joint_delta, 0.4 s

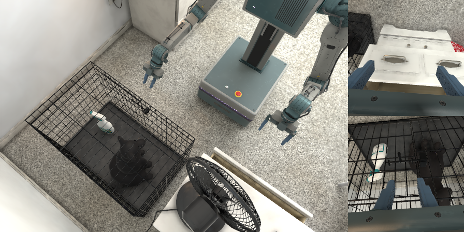R joints 1 22 92 20 -58 3, 579 -398 470, 57 -2 -82, 2 100 0, 39. L joints 4 17 123 16 -100 10, 509 307 638, 44 0 -90, 0 100 0, 110. Torso joints 521. Camera 1099 132 1742, -32 -21 -92, -60 80 3

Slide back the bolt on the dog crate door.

R501498494499505498500 L498497498498503498500 T457
